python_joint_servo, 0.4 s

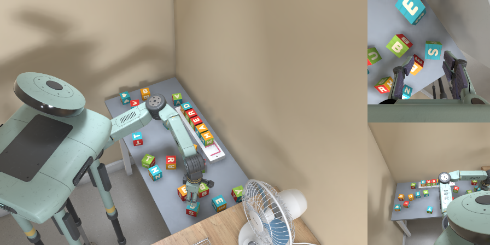R joints 34 105 87 101 75 90 -53, 260 -501 121, 1 0 -100, -99 -12 -1, 68. Torso joints 608. Camera -559 -819 1620, 60 27 -75, 39 -92 -1
arm.servo_j([0.602, 1.827, 1.525, 1.764, 1.316, 1.570, -0.925])
arm.gripper.move(0.068)
torso.move(0.608)

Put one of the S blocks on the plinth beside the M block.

arm.servo_j([0.626, 1.773, 1.577, 1.784, 1.374, 1.516, -0.871])
